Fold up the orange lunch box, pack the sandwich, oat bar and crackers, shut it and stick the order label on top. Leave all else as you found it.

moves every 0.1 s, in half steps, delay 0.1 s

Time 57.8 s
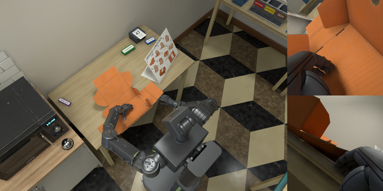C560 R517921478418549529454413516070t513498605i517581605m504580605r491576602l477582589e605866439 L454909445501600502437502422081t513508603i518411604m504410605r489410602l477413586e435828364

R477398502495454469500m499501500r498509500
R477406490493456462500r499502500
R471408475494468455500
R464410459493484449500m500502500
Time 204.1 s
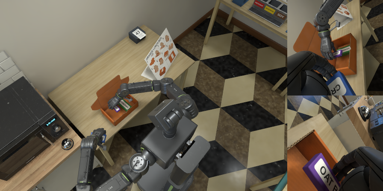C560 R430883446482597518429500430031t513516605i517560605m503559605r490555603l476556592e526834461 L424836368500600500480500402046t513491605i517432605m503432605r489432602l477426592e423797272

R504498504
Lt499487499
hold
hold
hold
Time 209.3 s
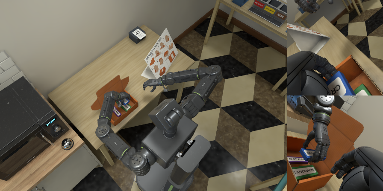C560 R493862469464592489408466517040t512513605i518566605m503566605r490566602l477567592e598800460 L451882455504600495429500430046t513491605i517432605m503432605r489432602l477426592e430822369

hold
hold
hold
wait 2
R498498493 L499496496
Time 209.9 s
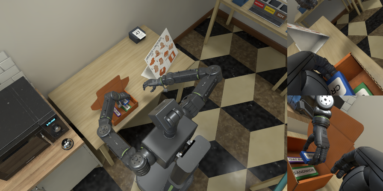C560 R493862469464592489408466517040t512513605i518566605m503566605r490566602l477567592e598800460 L451883456504600496429500430046t513491605i517432605m503432605r489432602l477426592e432824371

R497498492
hold
hold
hold
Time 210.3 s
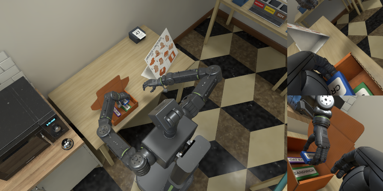C560 R493862468464592489408466517040t512513605i518566605m503566605r490566602l477567592e598801460 L451883456504600496429500430046t513491605i517432605m503432605r489432602l477426592e432824370

hold
L499528499
L496558499
L496584499t501487498m499503500
L497586497
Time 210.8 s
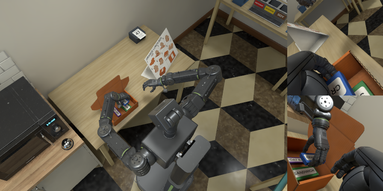C560 R493862468464592489408466517040t512513605i518566605m503566605r490566602l477567592e598801460 L450886456504600496429500430046t513491605i517432605m503432605r489432602l477426592e433825371

L500574497
L501558496t500491499i500505500m500502500l500499500
L501534496t500497500i500502500m500501500r500501500
Lt500501500i500499500m500499500r500499500
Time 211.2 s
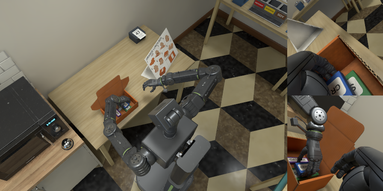C560 R493862468464592489408466517040t512513605i518566605m503566605r490566602l477567592e598801460 L450899456504600496429500430046t513491604i517432605m502432605r489432602l477426592e441831374

L501504496t500501500i500499500m500499500r500498500l500499500
Lt500501500i500498500m500498500r500497500l500498499
Lt500502500i500498500m500497500r500497500l500498499
Lt500502500i500497500m500497500r500497500
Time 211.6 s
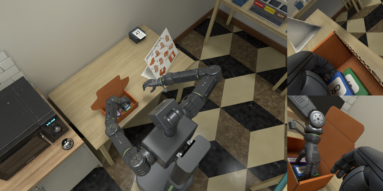C560 R493862468464592489408466517040t512513605i518566605m503566605r490566602l477567592e598801460 L450901456504600496429500430050t513493604i517430605m502430605r489430602l477425592e443832375

L500498497500498500500i500498500l500498499
Lt499501500m501499500r500498500l499498500
Lt499500500l499499500
hold
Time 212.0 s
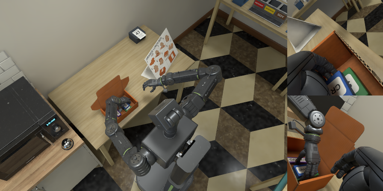C560 R493862468464592489408466517040t512513605i518566605m503566605r490566602l477567592e598801460 L450901456504600496429500430055t513495604i517427605m503427605r489427602l477425592e443832375

hold
R499498496 L501456496e469478489
L503414494
L504378493
L500370486501498499500t500497500i500502500m500503500r500503500l500502500
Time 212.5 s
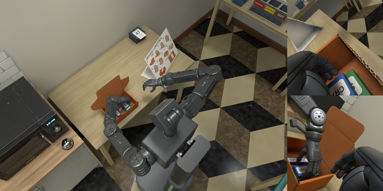C560 R493862468464592489408466517040t512513605i518566605m503566605r490566602l477567592e598801460 L450897456503600496429500429055t513495604i517427605m503427605r489427602l477425592e439830373

L478378462503482494500t500495500i500505500m500505500r500505500l500508500
L452394434505464489500t500495500m500505500r500505500l500507500e398452398
L434406413508450483500t500495500i500505500m500505500r500505500l500503500e393456369
L428412405511444480500t500495500i500505500m500505500r500505500l500503500
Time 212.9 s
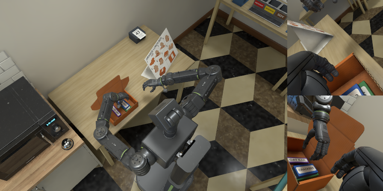C560 R493862468464592489408466517040t512513605i518566605m503566605r490566602l477567592e598801460 L448878453505600498435502424047t513491604i517431605m503432605r489431602l477432592e425822364

L429414409511440480500t500496500
L434412416511440480500t500499500i500501500m500501500
L441412426511440480500t500495499i500503499m500502499
L448412436511440480500t500499500i500501500m500501500
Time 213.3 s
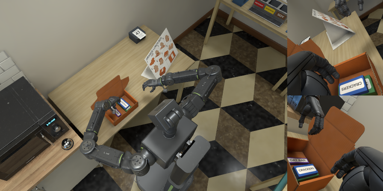C560 R492862468464592489408466517040t512513605i518566605m503566605r490566602l477567592e598801460 L437864439514599507462512408038t513486604i517436605m503436605r489436602l477435592e411815342

R500498497 L457410450511440480500t500497500i500502500m500501500
L464406465511440480500t500500501i500500501e485452430
L471400486511440480500e491456458
L475394506511440480500t500501500i500499500
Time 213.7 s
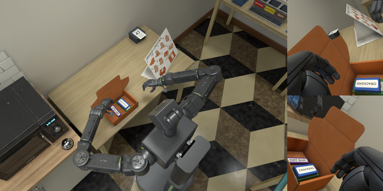C560 R493862468464592489408466517040t512513605i518566605m503566605r490566602l477567592e598801460 L429850431520596519495520402034t513484604i517437605m503437605r489436602l477435592e407808326

L475390523511440480500
L471392533511440483500
L465408542511438483500
L458428549512438484500
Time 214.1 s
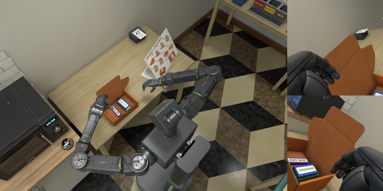C560 R492862468464592489408466517040t512513605i518566605m503566605r490566602l477567592e598801461 L424831434521592533533525409035t513485604i517437605m503437605r489436602l477435592e406801326

L439464566514438486500
L425494580514442488500e514518575
L436510566510456493500e514516566
L461512540
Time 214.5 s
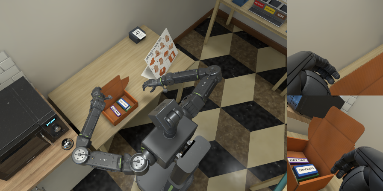C560 R493862468464593489408466517040t512513605i518566605m503566605r490566602l477567592e598801461 L416825444516589543559526424035t513485604i517437605m503437605r489436602l477435592e407802333

hold
hold
hold
hold
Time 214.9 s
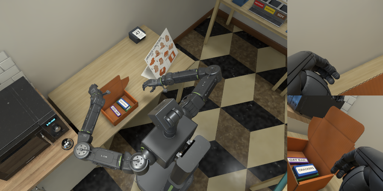C560 R493862468464592489408466517040t512513605i518566605m503566605r490566602l477567592e598801461 L411826449512587547568527432035t513485604i517437605m503437605r489436602l477435592e408803337

hold
hold
L501500499
L500500497
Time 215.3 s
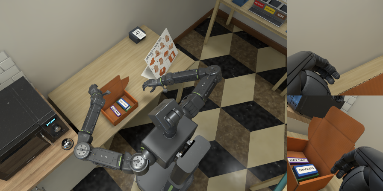C560 R493862468464592489408466517040t512513605i518566605m503566605r490566602l477567592e598801461 L411827449512587547568527432035t513485604i517437605m503437605r489436602l477435592e408803338

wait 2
L504522510t500498500i500502500r500503500l500502500
L507546524t500490498i500505499m500503499
L512566534t500497500i500502500m500501500
L510568535t500491498i500505499m500503499r500506500l500506500
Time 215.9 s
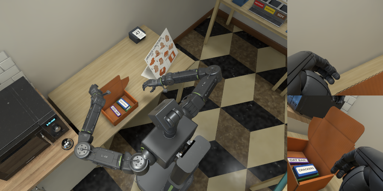C560 R493862468464592489408466517040t512513605i518566605m503566605r490566602l477567592e598801461 L411829451512587547568527432031t513482604i517439605m503438605r489438602l477436592e409805339

L509552525t500502501i500501501m500501501r500502500l500501500
L504528513t500498501i500504501m500504501r500505500l500504500
Lt500499501i500504500m500504500r500505500l500505500
Lt500497501i500507500m500505500r500505500
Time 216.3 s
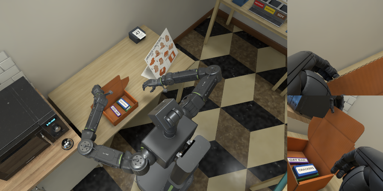C560 R493862468464592489408466517040t512513605i518566605m503566605r490566602l477567592e598801461 L413838456512588547568527431025t513479604i517442606m503440605r489442602l476439592e411810344

Lt500496500i500507500m500506500r500505500l501506500
Lt500495500r500505500l501506500
Lt500494500i500507500m500505500r500505500l500506500
Lt500495500i500507500m500506500r500505500l500506500
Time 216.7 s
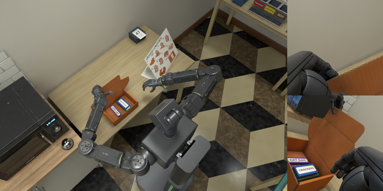C560 R493862468464592489408466517040t512513605i518566605m503566605r490566602l477567592e598801461 L413839456512587547568527432013t513474605i517449606m503447606r489449602l477447592e411810344

Lt500495500i500507500m500506500r500506500l500506500
Lt500494500i500505499m500506500r500506500l500505500
Lt500497500m500506500
Lt500491497i500506498m500501499r500506500l500506499
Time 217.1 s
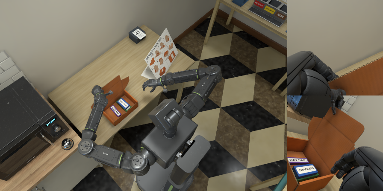C560 R493862468464592489408466517040t512513605i518566605m503566605r490566602l477567592e598801461 L413839456512587547568527432003t513470605i517456606m503454606r489455602l477454592e411810344

Lt502482492i499510496m500502497
Lt503474487i499514494m500503497
Lr501504498l501501500
L501500496504500501500i500512495
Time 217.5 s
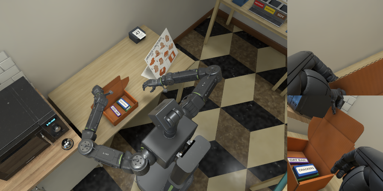C560 R493862468464592489408466517040t512513605i518566605m503566605r490566602l477567592e598801461 L413839456512588547568527431000t513470605i516458605m503458603r489460603l476459592e411810344

L506502491516500512500t503475489
L512504484529500528500e500542472
L519508477539500538500
L524514473545500543500
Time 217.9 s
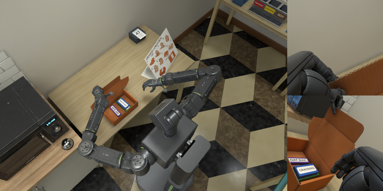C560 R493862468464592489408466517040t512513605i518566605m503566605r490566602l477567592e598801461 L413839455508585552566534433000t513469605i518459605m503458603r489460602l477459592e411813342

L526524473547500546500
L526534473547500546500
L522548477547500546500e549618461
L517558483547500546500e559618468
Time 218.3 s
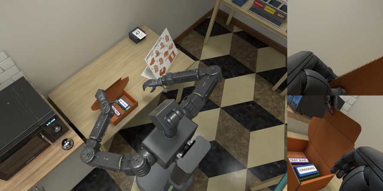C560 R493862468464592489408466517040t512513605i518566605m503566605r490566602l477567592e598801461 L416840452490570570554563445000t514469605i518458606m503458603r489461602l477459592e413826335

L511568489547500546500i498514494r501504498l500502499e568614476
L507572490546500545500e571604488
L506572491546500545500e565582502
L501570493546500545500t503476489i501512495r502508497e553556520
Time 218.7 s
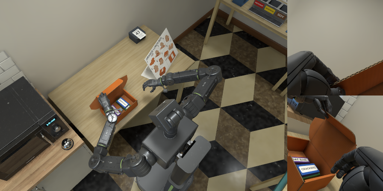C560 R493862468464592489408466517040t512513605i518566605m503566605r490566602l477567592e598801461 L418847451475546585535586464000t513468604i516458605m503457604r488457604l476458592e422843331

L503566497546500545500
L503560500543502539500
L503546500532504528500m501504498r503511495l502503499
hold
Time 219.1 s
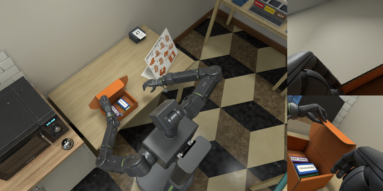C560 R493862468464592489408466517040t512513605i518566605m503566605r490566602l477567592e598801461 L418854450466515593511599488000t511469604i514459605m503456604r487455605l475457593e429850336

Li502513494r503510496
hold
hold
hold
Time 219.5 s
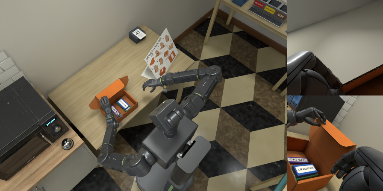C560 R493862468464592489408466517040t512513605i518566605m503566605r490566602l477567592e598801461 L418856450466504594502600497000t511469604i516458605m504455604r488454605l476457593e431850339

L501506499488500486500t502487496i500507498m500502499r501505498l500502499
L503500497481500479500t499500500i499500500m500501500r499500500l499500500
L504494496476500474500t500501500i500499500m500499500r500499500l500499500
L507488490474502472500t501501500i499499501m500499500r500499500l500498500
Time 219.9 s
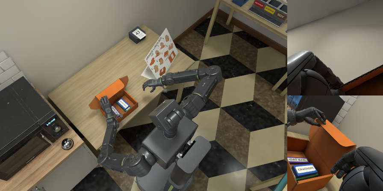C560 R493862468464592489408466517040t512513605i518566605m503566605r490566602l477567592e598801461 L418856450466508594506600494002t511470605i517457606m504454605r488453605l476456593e431851338

L511480477476502474500t501500499i499498500m500498499r501499499
L515472462477502475500t501501499i499498500m500498499r501499499l501499499
L518466447477502478500t501507499i500486500m500491500r500492498l501491499
L519462440478502479500t501512500i501481499m500486501r502486497l500481498
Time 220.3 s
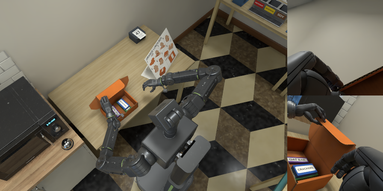C560 R493862468464592489408466517040t512513605i518566605m503566605r490566602l477567592e598801461 L419854448468525591520596480007t511472604i516454606m504452604r488450605l476453593e429851330

L520460439480502481500t501512500i501480497m500486501r502483496l502478497
L517462436481502479500t501507500i501491499r502491498l501486498
L506476422478506471500i501499500r500498500l500497500e465456421
R500498503497502500500t500503500i500498500m500497500r500497500l500498500 L491492403474512461500r499502501l499503501e457434400
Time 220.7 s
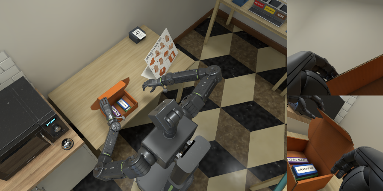C560 R492862468464592489408466517040t512513605i518566605m503566605r490566602l477567592e598801461 L422849439472539588530590469036t512484604i517434604m504437605r490434601l478432590e427850319

R493496524483508503500t500506499m500499500 L474506392470516454500e454414389
R487490548466516506500t500502500m500498500 L464512393468516450500m499501500e459402390
R478486568453522511500 L456514402468516447500r500501500
R473484580446526512500t500499500 L449516417469516445500
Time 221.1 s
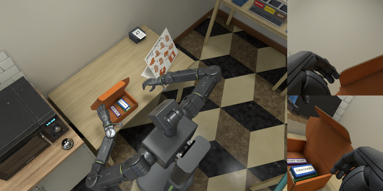C560 R492861471462591483409466522035t513517604i518564605m503564605r490564602l477566592e597802461 L420849423489556582546576454036t513485604i518437605m504436605r489436602l477434591e420838303

R470486580445526514500 L435518440475518442500
R466490576444528512500 L419518463483516439500
R463492573444528512500 L405518483488516438500
R460494570444528512500 L397516497491516438500
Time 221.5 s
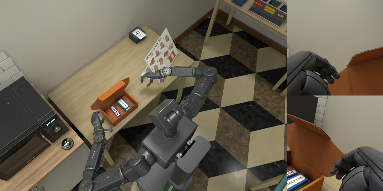C560 R487859483453581464415471544035t512516605i518564605m503563605r490564602l477566592e593809463 L412853413516567572561551439036t513485604i518437605m503436605r489436602l477434591e416824293

R454498567445526514500 L396516510493514438500
R449502562446524515500 L400516520495512439500
R440508553447522518500 L416516532500506439500
R433512546445522519500 L436520549506498442500
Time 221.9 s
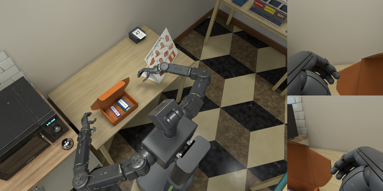C560 R479858493442563448424482563035t512516605i518564605m503563605r490564602l477566592e585818465 L397856414544560567568526432036t513485604i518437605m503436605r489436602l477434591e410811301

R426518539444522521500e412584496 L456524566512494442500
R423518534447520521500e408586489 L471526573515490445500
R442516522462516516500e429568487 L484520557512492459500
Re457538492
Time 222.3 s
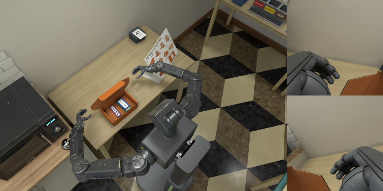C560 R468860500431539440433495574035t512516605i518564605m503563605r490564602l477566592e572830465 L388859423560540570574506433036t513485604i518437605m503436605r489436602l477434591e407811316

hold
hold
hold
R500498497500500500500 L501500499
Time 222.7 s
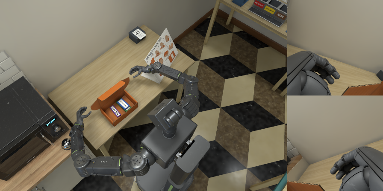C560 R463861502427531439436500577035t512516605i518564605m503563605r490564602l477566592e567834464 L387860427562531572576500435036t513485604i518437605m503436605r489436602l477434591e408815321

R493502493500502500500t500502500r499497500l500497500 L504504507500498500500r500503500l500503500
R483506483500504500500t501506499i499497499m500498499 L514508517500496500500t500495500i500502500m500502500
R473510474500506500500t500502500i500498500m500498500r500498500l500498500 L523512528500494500500t500498500r500502500
R468512467500508500500t500503500i500498500m500499500 L532512533500494500500t500497500i500501500
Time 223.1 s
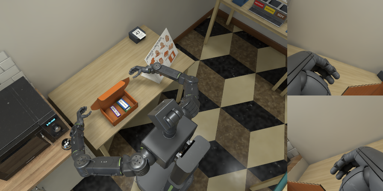C560 R462861501426531440437500578033t513517604i518563605m503563605r489562602l477563592e567835464 L388861428561531573576500436035t513484604i518437605m503437605r489438602l477437591e408815322

R464514465500510500500t500507499i500496500m500498500 L533514538500494500500t500492499i500504500m500503500
R463514464500510500500t500501500i499500500m500499500 L533514538500492500500t500499500i500501500m500501500
R468512469500508500500t500504499i500497500m500498500r500495500l500495500 L526512531t500495499i500503499m500502499r500505500l500505500
Rt500499500i500499500r500497500l500498500 L517508520t500499501i500503500m500505500l500506500
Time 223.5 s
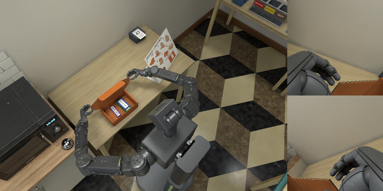C560 R457863496423531443441500580025t513523604i517560605m503561605r490561602l477563592e566837463 L392863434559531575579500438026t513478604i517440605m503440605r489439602l477437591e409819324

R491502489t500502500i500496500m500495500r500494500l500495500 Lt500498500r500505500
Ri500496500r500494500l500495500 L504500501t500498501i500502501r500505500l500505500
Rt500502501i500496500m500495500 Lt500497500i500503500m500505500r500505500l500504500
Rt500502500i500496500m500495500r500494500l500495500 Lt500497500i500504500m500505500r500505500l500504500
